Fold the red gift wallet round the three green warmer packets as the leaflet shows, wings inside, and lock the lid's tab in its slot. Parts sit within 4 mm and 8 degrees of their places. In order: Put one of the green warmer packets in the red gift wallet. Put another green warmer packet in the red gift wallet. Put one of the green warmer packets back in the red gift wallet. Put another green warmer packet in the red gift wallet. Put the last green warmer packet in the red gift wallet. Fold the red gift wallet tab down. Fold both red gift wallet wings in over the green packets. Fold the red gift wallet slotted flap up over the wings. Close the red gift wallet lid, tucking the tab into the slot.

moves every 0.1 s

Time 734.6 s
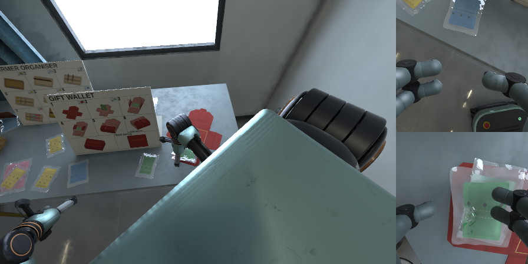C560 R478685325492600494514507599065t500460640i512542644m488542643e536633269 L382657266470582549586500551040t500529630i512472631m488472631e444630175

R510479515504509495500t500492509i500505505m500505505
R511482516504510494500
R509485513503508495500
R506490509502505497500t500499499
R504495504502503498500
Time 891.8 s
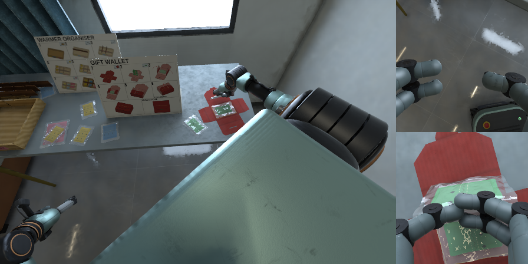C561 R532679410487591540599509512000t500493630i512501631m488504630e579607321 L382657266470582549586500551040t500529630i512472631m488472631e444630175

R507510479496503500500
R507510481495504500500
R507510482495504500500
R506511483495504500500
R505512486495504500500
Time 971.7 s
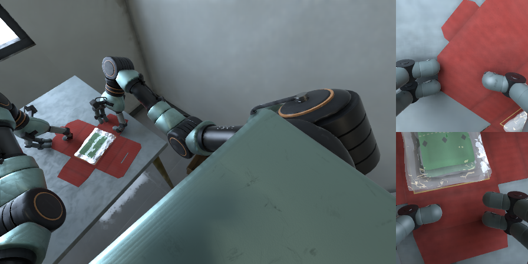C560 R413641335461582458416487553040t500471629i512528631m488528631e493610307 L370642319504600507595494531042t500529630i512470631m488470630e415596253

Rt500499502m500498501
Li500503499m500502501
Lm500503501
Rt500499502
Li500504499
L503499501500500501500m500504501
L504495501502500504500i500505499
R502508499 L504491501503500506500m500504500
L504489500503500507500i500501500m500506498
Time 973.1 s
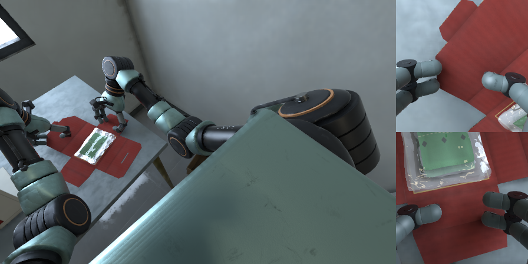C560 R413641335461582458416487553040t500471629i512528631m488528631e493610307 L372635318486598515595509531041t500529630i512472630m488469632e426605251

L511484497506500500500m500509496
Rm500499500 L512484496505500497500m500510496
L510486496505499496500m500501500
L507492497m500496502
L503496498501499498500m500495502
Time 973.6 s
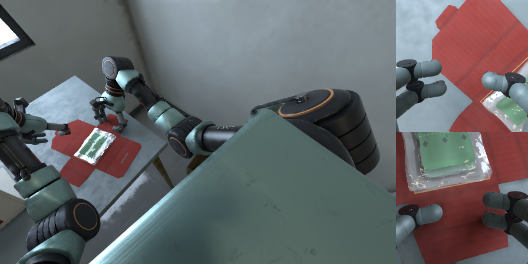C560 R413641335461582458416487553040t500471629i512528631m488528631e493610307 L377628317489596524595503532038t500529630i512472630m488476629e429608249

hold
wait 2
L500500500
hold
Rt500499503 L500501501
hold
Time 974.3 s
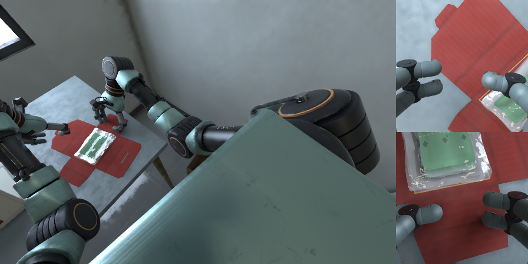C560 R413641335461582458416487553040t500471629i512528631m488528631e493610307 L377628317489597524595503532039t500529630i512472630m488473630e429608249

hold
hold
Rt500498502 L494505502498501498500
L487510503494501495500
L481516504491501492500
L479518504490501491500
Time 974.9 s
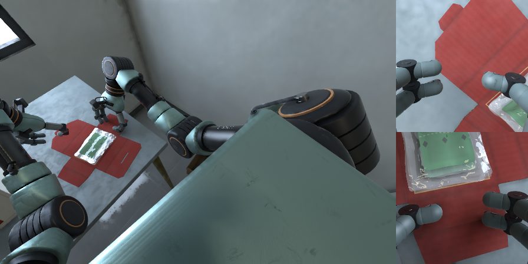C560 R413641335461582458416487553040t500471629i512528631m488528630e493610307 L373632318496599516595499531039t500529630i512472630m488473630e422603251

L482520503492501492500
L489520502495501494500
L495519501497500497500
L500514501
Rt500498503 L503509501
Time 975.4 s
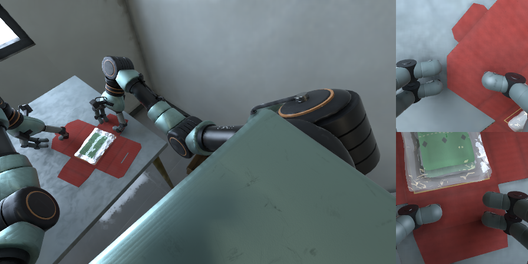C560 R413641335461582458416487553040t500471629i512528631m488528630e493610307 L368641318505600507595493531039t500529630i512472630m488473630e414594253

L506504502
L507501502
Rm500499501 L507500502
L505500501
L504501501
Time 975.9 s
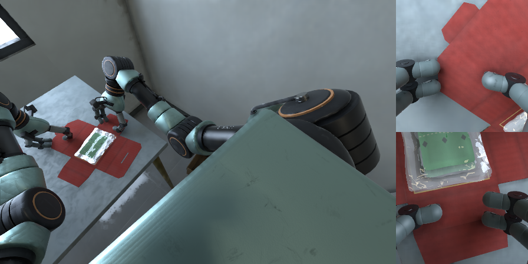C560 R413641335461582458416487553040t500471629i512528631m488528631e493610307 L370642319505600507595493531042t500529630i512470631m488470631e415596253

Li500502500m500502500
Li500503500m500503500
hold
L502500501502501494500i500504499m500504500
L502498500504501487500
L502497500504500488500i500505499m500505500
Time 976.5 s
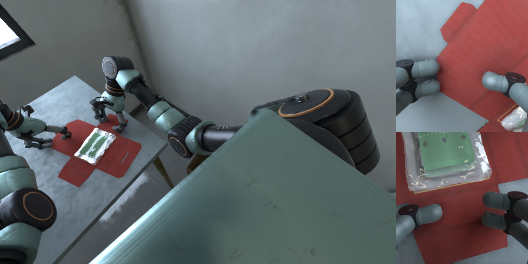C560 R413641335461582458416487553040t500471630i512528631m488528631e493610307 L370641319515598510594483530042t500529630i512470631m488470631e412594252

Rm500500501 L503495501503500496500
L504494501502500502500i500505499m500505500
L505493501502500504500i500506498m500506499
hold
Rm500501500 L504498501m500506498
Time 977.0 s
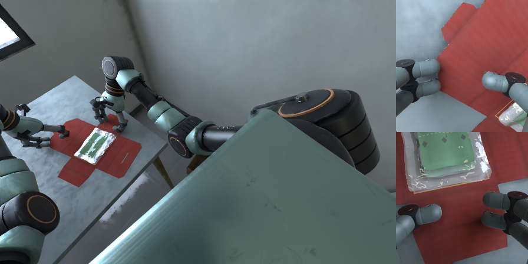C560 R413641335461582458416487553040t500471630i512528631m488527631e493610307 L371639319512598513594484530042t500529630i512470631m488470632e413596251

hold
Li500507498m500507498
hold
Li500507497m500507497
Lm500507497
Rm500501501 L505497501501500502500m500507497
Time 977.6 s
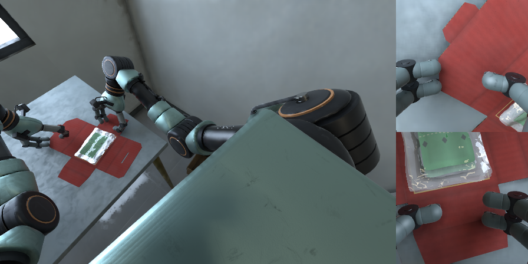C560 R413641335461582458416488553040t500471629i512528631m488528630e493610308 L370639319512598513594485530040t500529630i512472630m488471631e413596251

Rt500498502 L506493501502500505500
L507490501503501507500i500506498
L509490500503501507500
L510490500503500507500i500506499m500507498
L510491500503500507500
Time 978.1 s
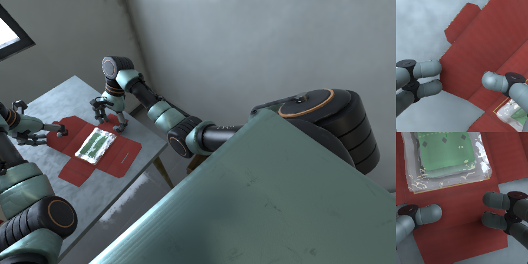C560 R413641335461582458416487553040t500471629i512528631m488528630e493610308 L372634319498598519595496529040t500529630i512472630m488472631e419602250

L511490499504501508500
L514488498506501510500
L514487496506500507500i500507499m500498501
Rm500501502 L514488496506500502500m500495502
L509493498504500499500m500494502
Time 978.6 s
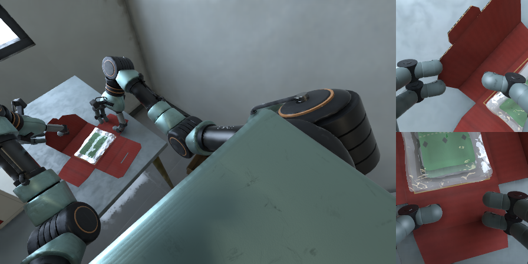C560 R413641335461582458416487553040t500471629i512528631m488528630e493610307 L377627317488595529596503529038t500529630i512473631m488475630e429610248

L505498500
Lm500498500
Li500504499
hold
Li500503499
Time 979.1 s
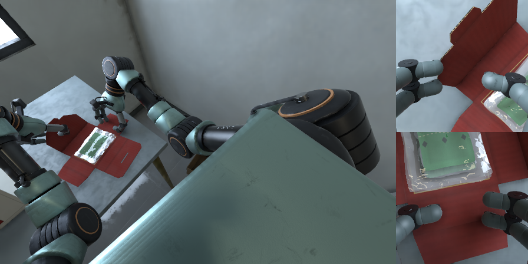C560 R413641335461582458416487553040t500471629i512528631m488528630e493610307 L377627317489595529595502530039t500529630i512474630m488472631e429610247

hold
Rm500502502 Li500499500
L499500500i500496501
L494501500497499502500
Rt500499503 L487503500495499505500
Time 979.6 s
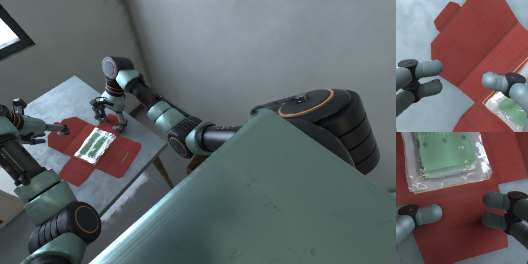C560 R413641335461582458416487553040t500471629i512528631m488528630e493610307 L376628317487595527595505530039t500529630i512473630m488472631e429610248

L482505502494499507500
L480507505495500508500
Rt500498502 L484506512502504505500
L490504519509508500500
L492503524514510498500
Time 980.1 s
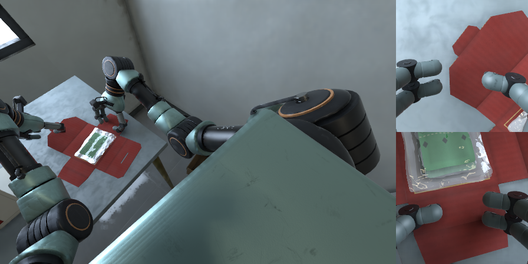C560 R413641335461582458416487553040t500471629i512528631m488528631e493610307 L368630323482593531597510524040t500529630i512472631m488472631e425607249

L493502526515510497500
L494503526515511497500
L494503525514511496500
L496506522513509494500
L497509516511506491500
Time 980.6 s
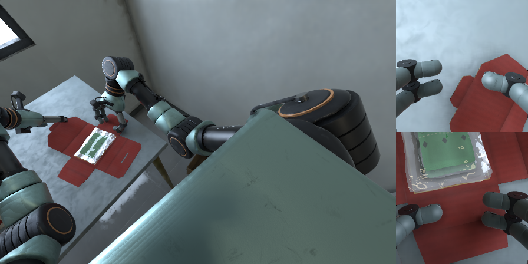C560 R413641335461582458416487553040t500471629i512528631m488528631e493610307 L366633336497584554600499508040t500529630i512472631m488472631e418605246

L499513508507503487500
L500513502503501486500
L500511499501500488500
L501508499501500491500
L501504499501500495500
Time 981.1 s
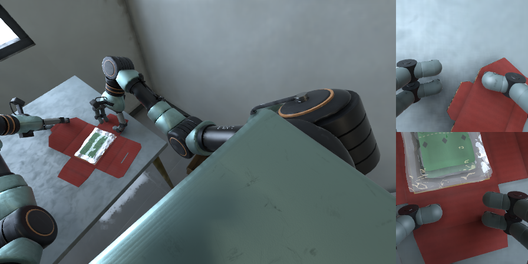C560 R413641335461582458416487553040t500471629i512528631m488528631e493610307 L366638337514580558597478506040t500529630i512472631m488472631e411601245

hold
L500500500
hold
L500500500
L503501498500500499500
L506503497
L508503496499500503500
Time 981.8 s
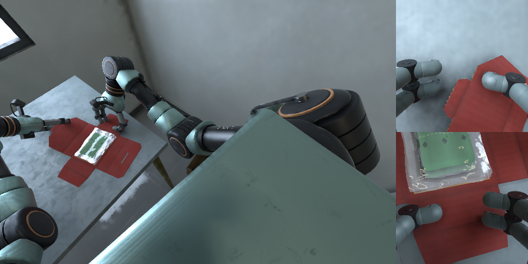C560 R413641335461582458416487553040t500471629i512528631m488528631e493610307 L367639337515580559597477506040t500529630i512472631m488472631e411602244

Rm500502501 L509501497499500507500
L507501499499500512500
L504503500499500515500
Rt500498502 L502504501499501516500
L501504500499500516500
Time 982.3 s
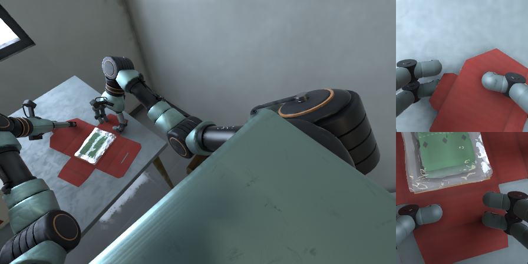C560 R413641335461582458416487553040t500471629i512528631m488528630e493610307 L369640336499582557600498505040t500529630i512472631m488472631e420609243

L501504500499500516500
L502504500499500515500
Rt500497502 L503503499499500511500
Rm500502502 L504502498500500506500
L505502497500500504500m500502499
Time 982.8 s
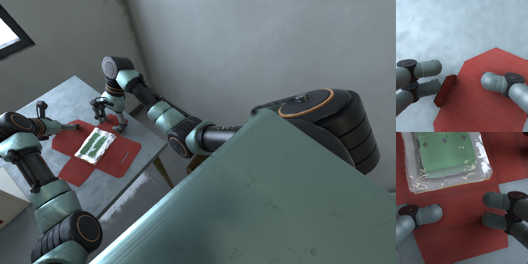C560 R413641335461582458416487553040t500471629i512528631m488528630e493610307 L370641336481580557598520505039t500528629i512472631m488471631e430614243

L506502497499500504500t500502501
L507502497
L507502497t500503501
L506502498500500498500m500502499
L506502498500500495500t500503501
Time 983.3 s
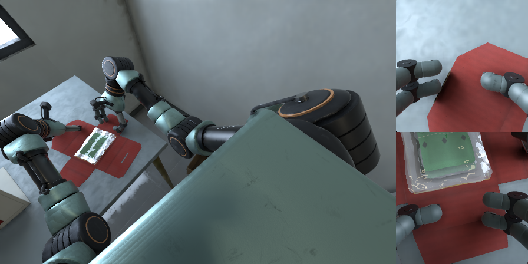C560 R413641335461582458416487553040t500471629i512528631m488528630e493610307 L372640334478580556597522505039t500528629i512472631m488471631e433615243

L505502498500500493500t500503501m500503499
L505502498500500493500t500503501
hold
L502500500
L499496501500500499500m500502500
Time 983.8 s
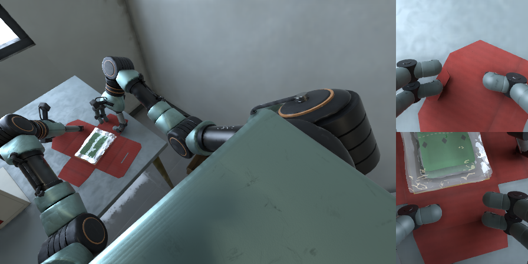C560 R413641335461582458416487553040t500471629i512528631m488528630e493610307 L374641334485581556599515505040t500530630i512472631m488473630e432615242

L497490502
L495486502t500499500
L495484502500500499500m500499501
Rm500503503 L496479502
L497474501
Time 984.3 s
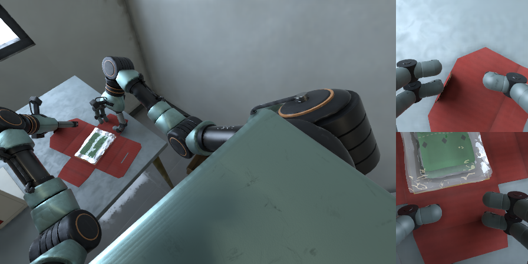C560 R413641335461582458416487553040t500471629i512528631m488528630e493610307 L372634335486582556599513506040t500530630i512472631m488473631e429612244

Rt500498503 L499481501t500499500m500499500
Lm500499500
L501500500
hold
hold
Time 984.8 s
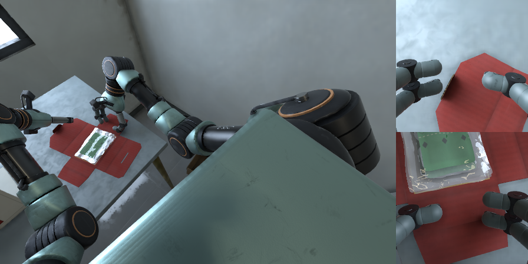C560 R413641335461582458416487553040t500471629i512528631m488528631e493610307 L372629335486581556599513505040t500529630i512472631m488472631e427611245

R501506499t500498502m500503502
R501497499 L501500497500502500500
R501485499500500500500 L502499495500503500500
R502472499502498502500 L502498493500504500500
R504466499504495504500t500501499m500499499 L503497491500504500500
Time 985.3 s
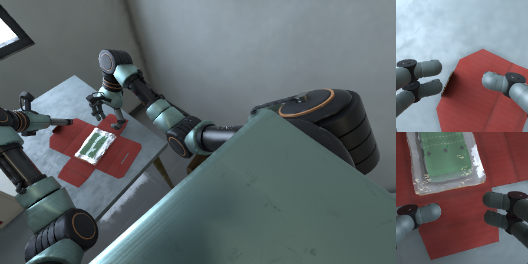C561 R414634335460582459415485551043t500469631i512528631m488531633e493610306 L373629332489582557599513501040t500529630i512472631m488472631e428612243

R507474499506491506500m500498498 L504497489500505500500
R508486500508487508500t500497500i500505502m500503500 L504497487500506500500
R509492500510485509500t500493506i500511509m500508508 L504497487500507500500
R509493500510486510500t500490509m500509509 L505497487500508500500
R509492500510486510500 L505497487500508500500
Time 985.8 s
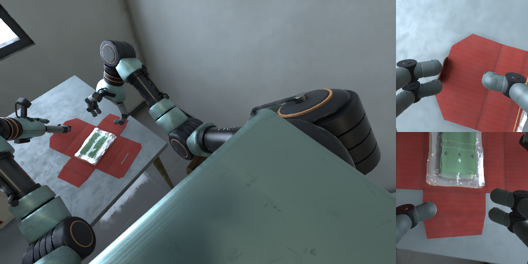C561 R418627335457582462410465527059t500462637i512538639m488538639e494611306 L375628326496582558599513489040t500529630i512472631m488472631e426614239

R509492500510486509500 L504497487500507500500
R509493500511486509500t500498501 L504497487500507500500
R509493500510486509500 L504498488500507500500
R509493500510486509500t500500499 L504498490499505500500
R509493500509487509500 L503498493499503500500
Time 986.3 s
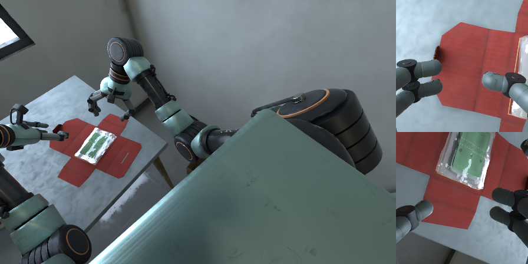C561 R422624336452581466415448497062t500460639i512539640m488539640e498614305 L377627321501582557597513479040t500529630i512472631m488472631e424616235

R507494500507489507500 L502498494500503500500
R505496501505493505500 L502499495500503500500
R502497500503496502500 L501499496
hold
hold
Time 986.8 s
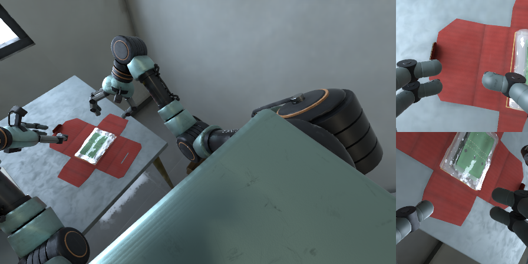C561 R423622336451580467418444485062t500460639i512539640m488539640e499615306 L378627319503582557596513476040t500529630i512472631m488472631e423617234

hold
hold
R501499499
L502498499
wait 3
B496499501
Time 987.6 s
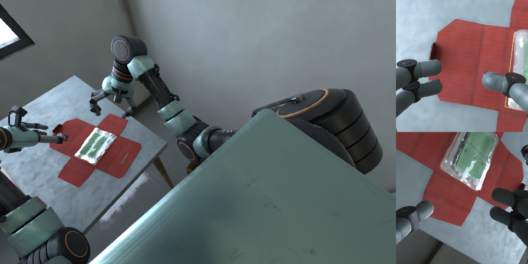C561 R423622336451580467418444486062t500460639i512539640m488539640e499615305 L378626319503582557596513476040t500529630i512472631m488472631e423617234

B484497504
B468493508
B455491511
B448489513
B450490513
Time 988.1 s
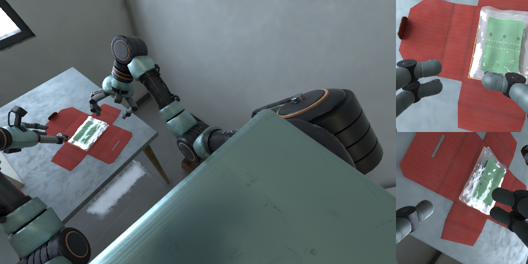C560 R424622336451580467419444485062t500460639i512539640m488539640e497616307 L378626319503582557596513476040t500529630i512472631m488472631e421617237

B459491511
B475495507
hold
hold
hold
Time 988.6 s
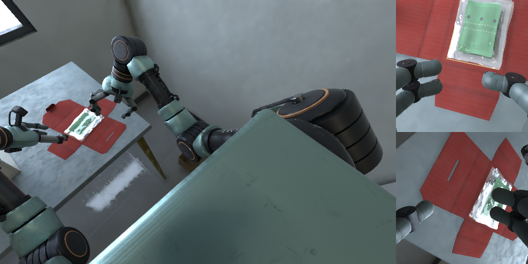C561 R423623336451580466418444486062t500460639i512539640m488539640e500615305 L378627319503582557596513476040t500529630i512472631m488472631e424616234

hold
hold
hold
hold
hold
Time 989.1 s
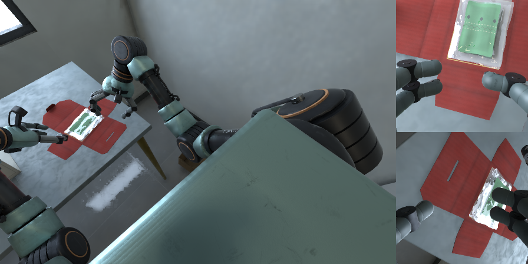C561 R423622336451580467418444486062t500460639i512539640m488539640e499615306 L378626319503582557596513476040t500529630i512472631m488472631e423617234

hold
hold
R503509498 L502508498
R504519497501500499500 L502519497
R504524498 L502527497
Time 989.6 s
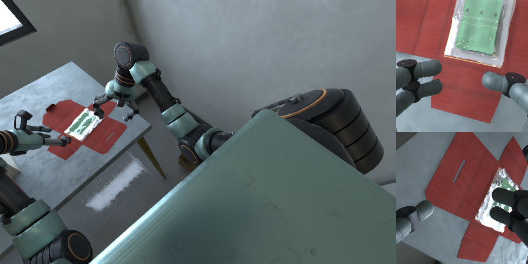C561 R424627336451581467418445485062t500460639i512539640m488539640e500617304 L378632318503582557596513476040t500529630i512472631m488472631e425618233

R502522498500499499500 L502528497
R500519499 L502523498
R499514499 L501516499
R500507499 L501512499
L501510499
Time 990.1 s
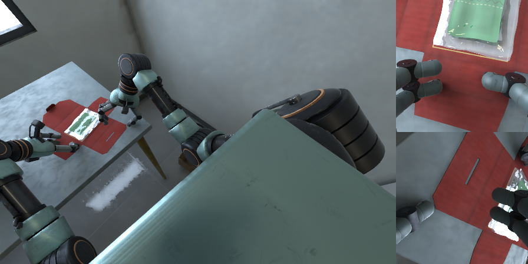C561 R424635335452581466418445485061t500461638i512539640m488539640e502619302 L379641318503582557596513476039t500529629i512472631m488472631e427621230

L501508499
Rt500499501
Lt500501501
hold
R499500500
R497500499 Lt500501502
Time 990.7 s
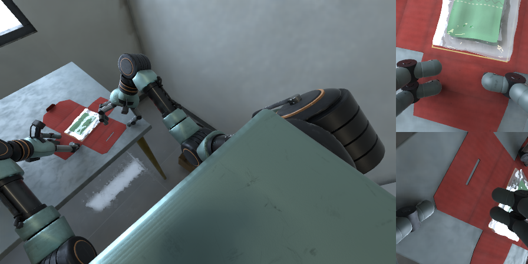C560 R424635336452581467418445485061t500461639i512539640m488539640e502619302 L378641319503582558596513476039t500529628i512472631m488471630e427621230

R494500498 Lm500501501
R492500497
R493500497 Lt500502503
R496500498t500498500
Rt500499500
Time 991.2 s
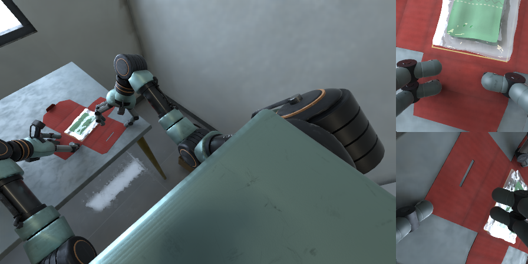C560 R421635335452581467418446484063t500459639i512539640m488539640e500618302 L378641318503582557596513476039t500528629i512472631m488471630e427621230

Lm500501501
hold
hold
R498501499 Lt500503503m500502501
hold
Rt500501501
R498501499 Lt500503503m500502501
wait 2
R499500499498500506500t500502500 Lt500503503m500501501
R501498500496500512500
R503498500495501515500t500503500
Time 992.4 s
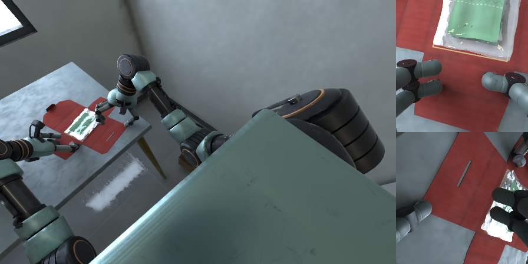C560 R421634335447577465421440486064t500458639i512539640m488539640e502619303 L378641319503582558596513476039t500529629i512472631m488472631e426621230

R503497501494501514500
R501493501494500509500t500504500
R498489501495500504500
R496488500497500500500
R495489500497500498500t500505500
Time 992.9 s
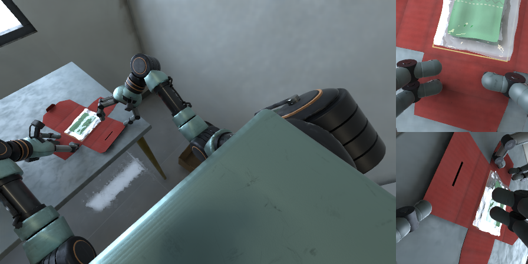C560 R422630336439568460428431491064t500458639i512539640m488539640e508621306 L378641318503582557596513476039t500529629i512472631m488472631e426621230

R493489500497500496500
R492488501497500495500t500506500 Lt500504503
R491487501497500495500t500507499
R491488502497500496500 Lm500501500
R489489502497500495500t500507499
